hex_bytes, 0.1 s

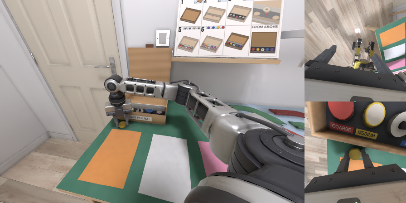R -150 349 387, 0 100 0, 96 0 27, 36. L -367 -9 -32, 0 100 0, 74 0 67, 110. Base. Head -42 30. Camera 369, 0 50 87, 100 0 0

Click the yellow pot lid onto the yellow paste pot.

80080378780080079ABA6800800800800800800000800800800800800
